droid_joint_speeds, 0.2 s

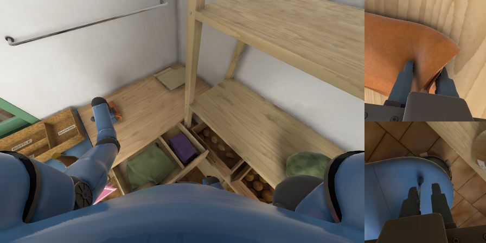R joints -11 -19 63 -2 -38 13, 208 -194 512, 10 0 -100, 0 -100 0, 21. L joints 28 35 57 -2 -79 -81, 607 507 821, 17 13 -98, -78 -59 -22, 36. Torso joints 681. Base. Head 0 58. Camera 98 -1 1592, 53 0 -85, 0 -100 0

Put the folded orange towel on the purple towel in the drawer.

[0.00, 0.00, 0.00, 0.00, 0.00, 0.00, 0.77, 0.01, -0.07, 0.10, 0.00, 0.13, 0.00, 0.69, 0.000, 0.000, 0.000, 0.00, 0.00, 0.00]
